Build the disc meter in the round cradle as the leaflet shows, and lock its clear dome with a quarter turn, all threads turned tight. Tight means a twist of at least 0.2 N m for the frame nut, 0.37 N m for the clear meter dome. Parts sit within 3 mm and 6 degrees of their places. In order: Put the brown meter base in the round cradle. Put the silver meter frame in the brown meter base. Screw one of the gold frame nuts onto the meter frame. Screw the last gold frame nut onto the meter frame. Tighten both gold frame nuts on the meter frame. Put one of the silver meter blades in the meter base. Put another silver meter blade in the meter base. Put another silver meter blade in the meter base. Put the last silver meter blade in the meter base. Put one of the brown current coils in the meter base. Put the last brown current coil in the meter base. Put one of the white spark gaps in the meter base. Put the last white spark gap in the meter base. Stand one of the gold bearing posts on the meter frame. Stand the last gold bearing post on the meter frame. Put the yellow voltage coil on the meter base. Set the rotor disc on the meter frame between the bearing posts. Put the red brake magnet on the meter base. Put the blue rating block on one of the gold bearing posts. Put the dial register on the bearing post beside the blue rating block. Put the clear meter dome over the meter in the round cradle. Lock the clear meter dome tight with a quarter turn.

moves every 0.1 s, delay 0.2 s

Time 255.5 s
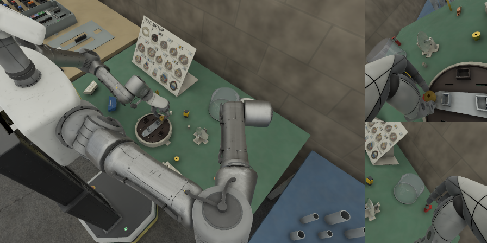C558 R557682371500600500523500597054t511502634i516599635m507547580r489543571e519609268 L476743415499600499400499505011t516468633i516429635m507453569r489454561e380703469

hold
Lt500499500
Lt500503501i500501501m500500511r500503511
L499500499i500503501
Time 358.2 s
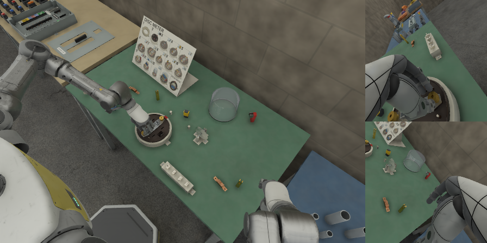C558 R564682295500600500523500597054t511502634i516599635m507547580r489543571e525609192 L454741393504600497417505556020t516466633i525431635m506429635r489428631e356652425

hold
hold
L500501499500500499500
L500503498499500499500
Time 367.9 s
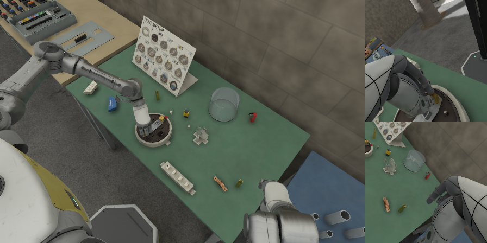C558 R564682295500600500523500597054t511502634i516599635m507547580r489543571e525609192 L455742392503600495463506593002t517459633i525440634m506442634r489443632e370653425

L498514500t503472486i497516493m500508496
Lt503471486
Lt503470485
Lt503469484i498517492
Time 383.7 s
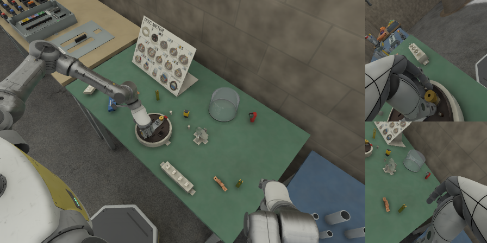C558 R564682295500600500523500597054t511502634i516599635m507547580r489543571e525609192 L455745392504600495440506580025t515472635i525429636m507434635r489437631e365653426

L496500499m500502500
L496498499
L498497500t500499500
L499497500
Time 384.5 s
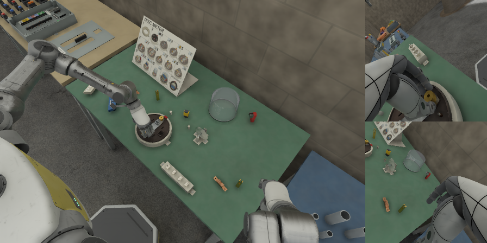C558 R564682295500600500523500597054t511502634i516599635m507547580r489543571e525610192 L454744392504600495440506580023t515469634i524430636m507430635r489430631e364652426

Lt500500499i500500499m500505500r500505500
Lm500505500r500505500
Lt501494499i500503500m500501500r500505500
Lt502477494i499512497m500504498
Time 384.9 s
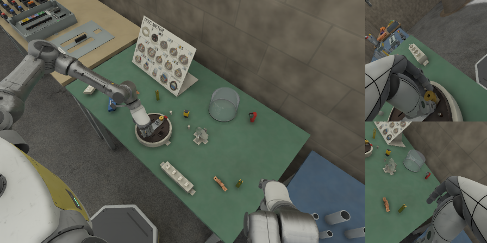C558 R564682295500600500523500597054t511502634i516599635m507547580r489543571e525610192 L454744392504600495440506580018t515468635i525433636m507435635r489435631e364652426

Lt504466487i498518493m499508495
Lt504468487i497518493
Lt504467486i497520492m500509495
Lt504464483i496523490m500510495
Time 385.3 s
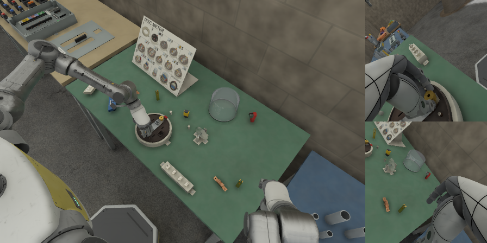C558 R564682295500600500523500597054t511502634i516599635m507547580r489543571e525610192 L454744392504600495440506580014t516465634i526434636m506436635r489440631e364652426

Lt505461481i496525489m500511495
Lt505459479i495526488
Lt505460479
Lt505460479
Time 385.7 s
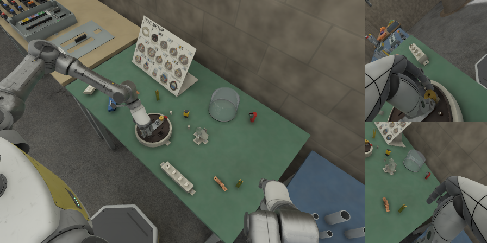C558 R564682295500600500523500597054t511502634i516599635m507547580r489543571e525609192 L455744392504600495440506580012t516464634i527434635m506437635r489440631e364652426

L498499498500502500500t505460479i497528487
L499500499500506500500t505460479
L500501500500511500500t505460479
L499502500500515500500t504461480
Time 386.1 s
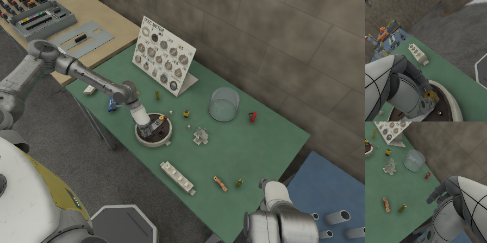C558 R564682295500600500523500597054t511502634i516599635m507547580r489543571e525609192 L454744392504600495441506581012t516464634i523433636m506438634r489440631e364652426

L499502500500518500500t504461480
L499501499500519501500t504461480
L499501499500517501500t504461480
L499501499500512500500t504461480
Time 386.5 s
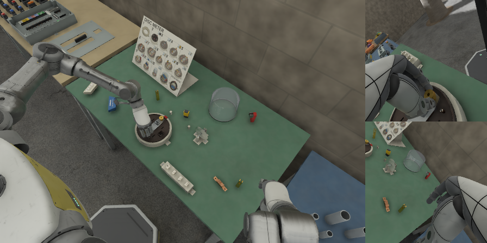C558 R564682295500600500523500597054t511502634i516599635m507547580r489543571e525610192 L455744392503600495459506591012t516463634i524433636m506438634r489440631e369655425

L499501499500508500500t504461481e512501499
L499501500500507500500t504461481m500509496
L499501499500507500500t503461481
L499502499500506500500t503462481
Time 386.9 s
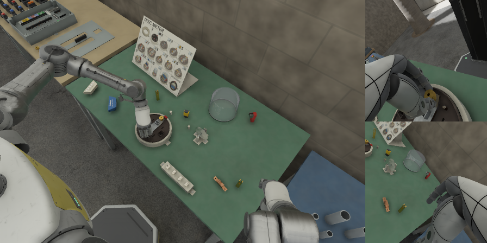C558 R564682295500600500523500597054t511502634i516599635m507547580r489543571e525610192 L455744392502600494477506597012t516463634i524433636m506438634r489440631e374656425

L499502500500508500500t503461480
L499501500500512500500t503461480
L499502499500515500500t503462481
L499502499500516500500t503462481
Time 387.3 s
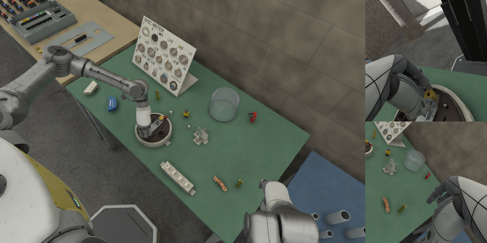C558 R564682295500600500523500597054t511502634i516599635m507547580r489543571e525610192 L455744392501600494487506599012t516463634i524433636m506438634r489440631e377657424

L499502500500516500500t503462481
L499502500500517500500t502462481e521500496
L499502499501514500500t502462481
L499502500501508500500t502462481
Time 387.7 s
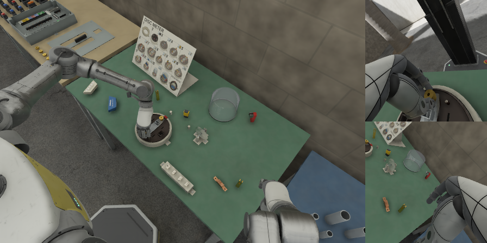C558 R564682295500600500523500597054t511502634i516599635m507547580r489543571e525610192 L455744392500600493510507599012t516463634i524433636m506438634r489440631e383658423

Lt502462480i497529486
Lt502462481
Lt502462481
L498501500t502462481
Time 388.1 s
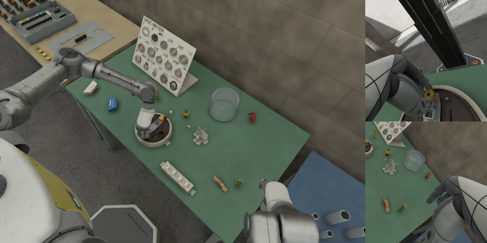C558 R564682295500600500523500597054t511502634i516599635m507547580r489543571e525610192 L455744392499600494523506597012t516463634i525433636m506438634r489440631e388657422

L498501500500503500500t502462481
L498502500500509500500t502462481
L499502499500515500500t502462481
L499502499500517500500t502462481
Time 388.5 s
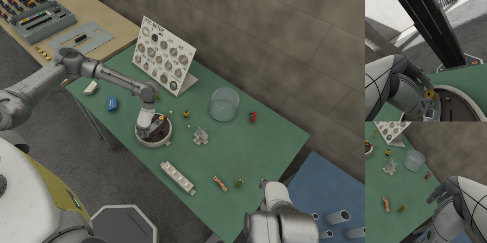C558 R564682295500600500523500597054t511502634i516599635m507547580r489543571e525610192 L455744392499600494525506597011t516463633i527433635m506438634r489440631e388657422

L499502499500518500500t502462481
L499502499500518500500t502462481i494529486m500508497
L499502499501518500500t501462481
L499502499501518500500t501462481
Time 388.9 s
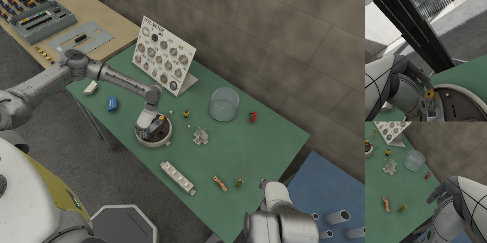C558 R564682295500600500523500597054t511502634i516599635m507547580r489543571e525610192 L455744392497600494546507588011t516463633i527433635m506438634r489440631e394658420

L499502499500518500500t501463481e518500493
L499502500500518500500t501463482
L499502500500518500500t501463482
L498502500500517500500t501463482i494530486
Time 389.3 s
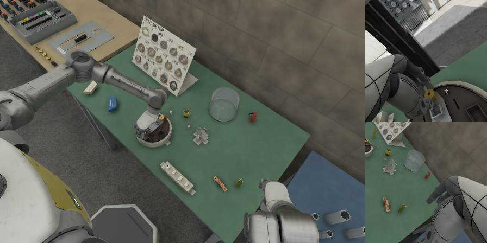C558 R564682295500600500523500597054t511502634i516599635m507547580r489543571e525610192 L455744392496600495568507573011t516463633i527433635m506439634r489440631e400658418

L499502500501517500500t501463482
L499502500501518500500t501463481
L499502500500518500500t501463481i495531485e514498494
L499502499500518499500t501463481
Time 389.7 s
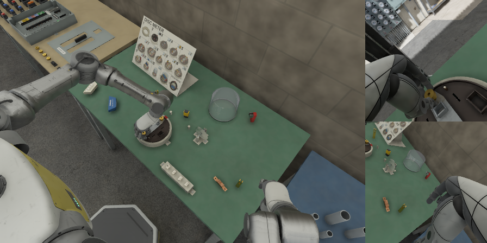C558 R564682295500600500523500597054t511502634i516599635m507547580r489543571e525610192 L455744392494600496584507553011t516463633i526433636m506438635r489440631e405658416

L499502500500515499500t501463482
L499502500500509500500t501463482
Lt501463482m500508496
Lt501463482
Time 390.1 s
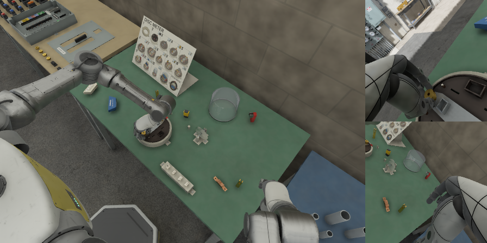C558 R564682295500600500523500597054t511502634i516599635m507547580r489543571e525610192 L455744391494600498595506531012t516463633i525432636m506438635r489440631e409656415

Lt501463482
L499499500t501463482
Lt501463482
L499500500t500463482m500507497
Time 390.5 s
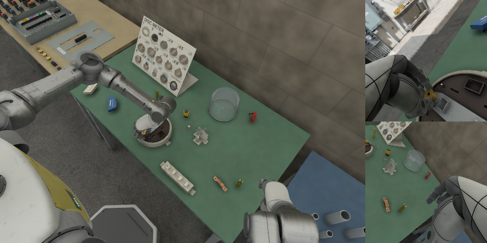C558 R564682295500600500523500597054t511502634i516599635m507547580r489543571e525610192 L455744391493600498596507529012t516463633i525433636m506438634r489440631e410656414

Lt500463482
Lt500463482
L498499500t500463482
Lt500463482
Lt500463482
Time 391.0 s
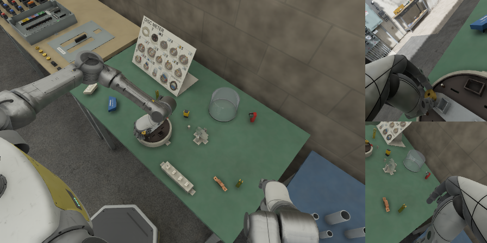C558 R564682295500600500523500597054t511502634i516599635m507547580r489543571e525609192 L455744392494600498596507528012t516463633i525433636m506438635r489440631e409656415

Lt500463482
Lt499477491i498520492m500505498
Lt500496499i500504499m500501500
Lt500501500i499500500m500499500r500499500
Li499499500
Li499499500m500499500r500498500
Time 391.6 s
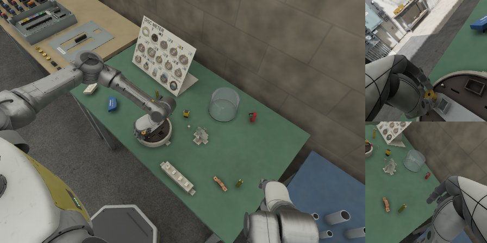C558 R564682295500600500523500597054t511502634i516599635m507547580r489543571e525609192 L455744392494600498596507528014t516465634i526432636m506438635r489440631e409656415

Lt500500499i500499500m500499500r500498500
Lt500503500i500496500m500496500r500495500
Lt499506500i500494499m500491500r500491500
Li500496499r500490500
Lt500503500i500500499m500496500
Li500502500r500497500
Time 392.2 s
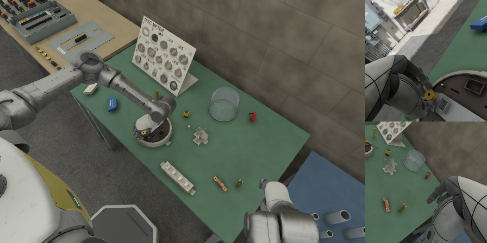C558 R564682295500600500523500597054t511502634i516599635m507547580r489543571e525609192 L455744392494600498596507528023t516468634i525427636m506432635r489434631e409656415

Lt500499500i500503500
hold
hold
L499498500i500501500m500501500r500501500
L499497501501497499500t500497500
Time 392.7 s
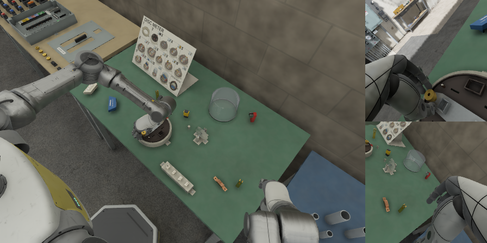C558 R564682295500600500523500597054t511502634i516599635m507547580r489543571e525609192 L455744392494600498596507528026t515470634i525428635m506428635r489428631e409656415

L499496501501485499500t501489498i499505499m500503499
L499497501500473500500t500501500i500499500m500499500
L499498501499466500500t500495498i500504499m500502499r500504500
L499499501500465499500t499505501i500500501m500499501r500501500e480502508
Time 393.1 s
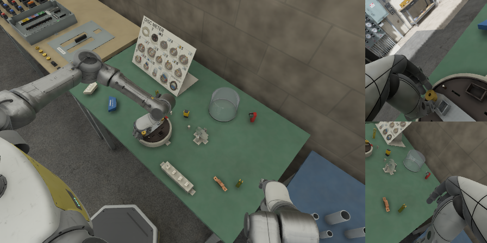C558 R564682295499600500523500597054t511502634i516599635m507547580r489543571e525609192 L455743392495600498590506542019t516465633i524430635m506430634r489429631e408656416

L498499502500465499500t500500501i500500501r500502500
L498499501499465499500t500495499i500503499m500501500r500502500
L498499501499465499500t500502501i500500499m501500500r500498500e472500509
L498500501500465500500
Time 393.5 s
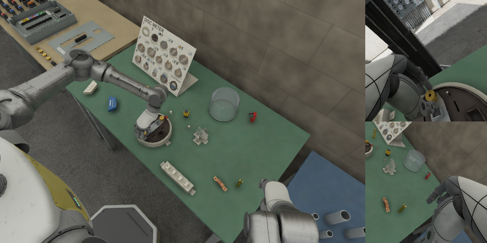C558 R564682295500600500523500597054t511502634i516599635m507547580r489543571e525609192 L455743392496600496557505582022t516468634i525429636m506429635r489431631e399657419

L498499500500465500500t499505501i500499500m500499500
L498499500500465499500t500502500
L498499501500465499500i500500501e465497506
L497500501499465499500
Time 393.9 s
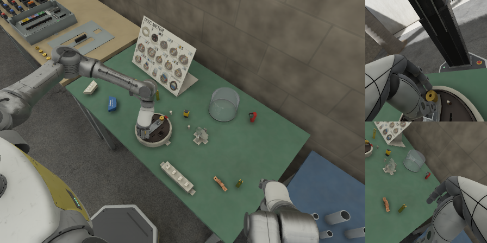C558 R564682295499600500523500597054t511502634i516599635m507547580r489543571e525609192 L455743392498600495509505600024t515469634i525429635m507429635r489429631e386657423

L497500500499465498500
L497500500500465499500e469491503
L497501500501465499500
L497502500500468499500
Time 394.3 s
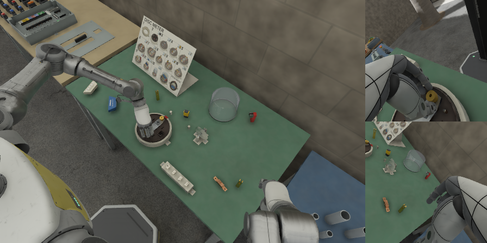C558 R564682295499600500523500597054t511502634i516599635m507547580r489543571e525610192 L455743393501600495457505590024t515470634i525429636m506429635r489429631e370655425

L498503498499480498500
L499504498t500498500i500503499m500501500r500502500
Lt501495500i500506499m500504500r500505500
Li500505500r500505500
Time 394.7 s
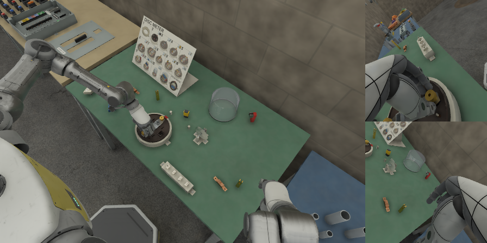C558 R564682295500600500523500597054t511502634i516599635m507547580r489543571e525610192 L455744393504600495427506568024t515470634i525429636m506429635r489429631e361652426

L498499499501500500500t501496500i500499500m500504500r500505500
L498499499t500501500m500504500r500505500
Lm500504501r500505500
Lm500504500r500500499
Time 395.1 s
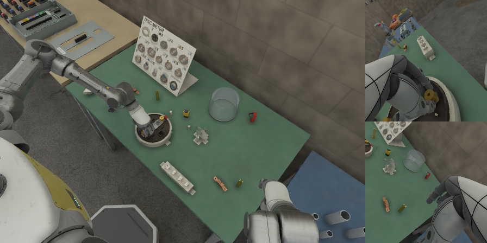C558 R564682295500600500523500597054t511502634i516599635m507547580r489543571e525610192 L455745393504600496427505568018t516467635i525431636m506434635r489434631e361652425

Lm500505500r500499499
Li500499500m500505500
Lt500498500m500500499
Lt501485496i499507498m500503498r500501500
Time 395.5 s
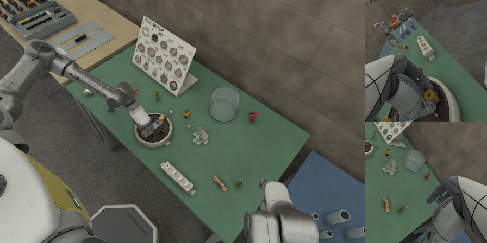C558 R564682295500600500523500597054t511502634i516599635m507547580r489543571e525610192 L455745393504600496427505568018t515468634i525431635m506439636r489435631e361652425

Lt502477493i499511497m500505497
Lt502480493r500502499
Lt502478492i499512496m500507497r500504499
Lt502474490i498515495m499508496
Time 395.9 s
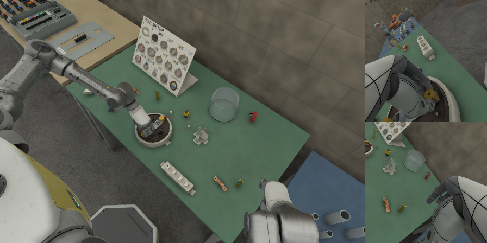C558 R564682295500600500523500597054t511502634i516599635m507547580r489543571e525610192 L455745393504600496427505568013t516464634i525432635m507439635r489435631e361652425

Lt502473489i498516494m499509496
Lt503469486i497518493m499509495r500504499
Lt503471487m500505497
Lt503467484i497520492m500504498r500506498
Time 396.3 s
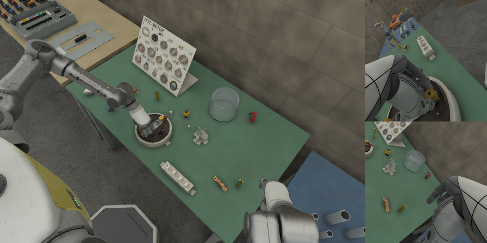C558 R564682295500600500523500597054t511502634i516599635m507547580r489543571e525609192 L455745393504600496427505569010t516464634i525432635m506443633r489436631e361652425

L498500499500501500500t504462480i497524490m500505498r500507498
L499501499500508500500t504462480
L499501499500515501500t504461480i497526489m500507498
L499502499499519501500t504461480i497527489
L499502498499520501500t504462480i495528488m500504498
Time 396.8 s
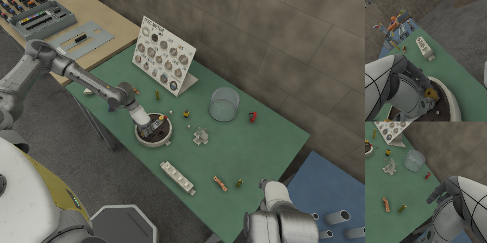C558 R564682295500600500523500597054t511502634i516599635m507547580r489543571e525609192 L455745393504600496431506572008t517462633i525432635m506444633r489437631e362652426

L498501498500520500500t504462480m500501500r500504499
L499501498500520500500t503463481i491528487m501500500e522506498
L499501497500520501500t503464481i501533486
L497501496500520501500t502465482m501499501
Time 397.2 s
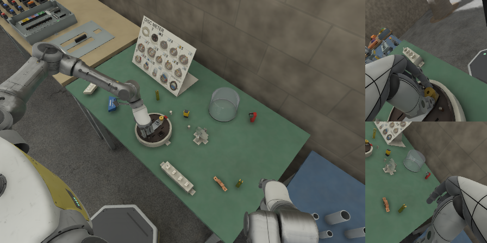C558 R564682295500600500523500597054t511502634i516599635m507547580r489543571e525609192 L455745393503600495454506589006t517460633i520429636m505448632r489441629e368655425

L496500496500520501500t502465482
L495500496500520501500t502465482i495531486
L495500497500521501500t502465482i495529487m499505496
L496501497500521501500t502465482e524502496
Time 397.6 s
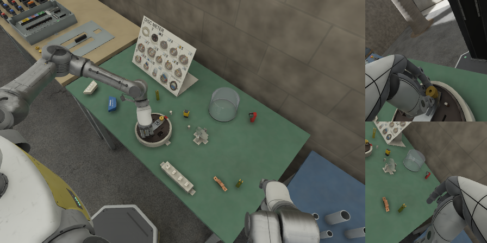C558 R565683295499600500523500597054t511502634i516599635m507547580r489543571e525609192 L456745393502600494481506598005t517460633i527431636m507448633r489443629e376657424

L497501497500516501500t502465482i500531486
L497500497500510501500t502465482m500501500
L497500497500508500500t501465482
L497500497500508500500t501465482i495530486m500501499
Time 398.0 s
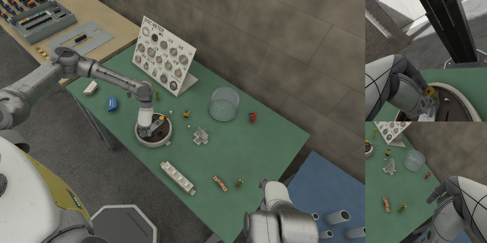C558 R564682295500600500523500597054t511502634i516599635m507547580r489543571e525609192 L456745393500600494507506600003t517460633i520430636m506451630r489443629e383657423

L497500497500508500500t501464482
L497500498500509500500t501465482i492529487m500502499
L498500497500513500500t501465482
L498501497500517500500t501465482
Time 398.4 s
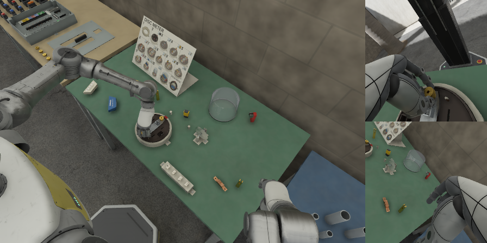C558 R564682295500600500523500597054t511502634i516599635m507547580r489543571e525609192 L455745393499600494517506598003t517460633i529431636m505451630r489443629e386658422

L498501497500515500500t501465482i493530486m500499500
L498500498500511500500t501465482
L498499500500499500500t501465482i494531485
Lt501466482i496533485
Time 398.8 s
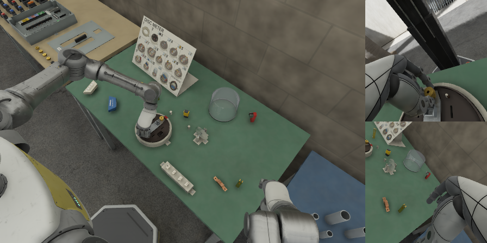C558 R564682295500600500523500597054t511502634i516599635m507547580r489543571e525609192 L455745393497600494535506593002t517460633i527430636m505453629r489443629e392658421

Lt501466483
Lt501466483
Lt501466483
Lt500471486i495528488
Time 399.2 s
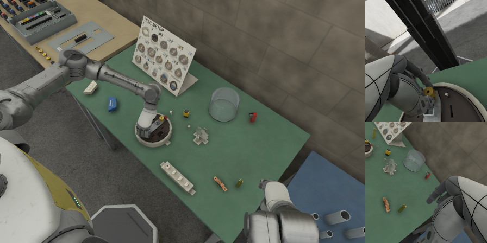C558 R564682295500600500523500597054t511502634i516599635m507547580r489543571e525609192 L455745393497600494534507594002t517459633i527430636m505453629r489443629e391659421

Lt500487495i497512496m500499500
Lt500501500i499500500m500499500
Li498499500r500499500
Lt500501500i500499500r500498500
Lt500502500m500498501
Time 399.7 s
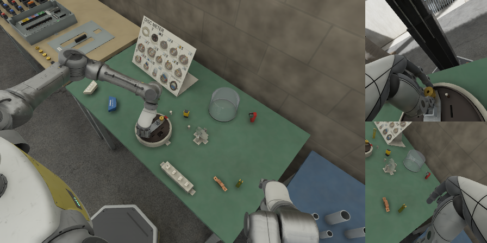C558 R564682295500600500523500597054t511502634i516599635m507547580r489543571e525609192 L455745393497600494534506594003t517460632i527428636m505453628r489443629e391659421

Lt499503500i500498500m500496501r500497500
Lt499508501i499495499m500487503r500492501
Lt498511502i498496499m500478505r500490502
Lt498514503i498499500m501475508r500491502
Lt497516503i499502500m501474509
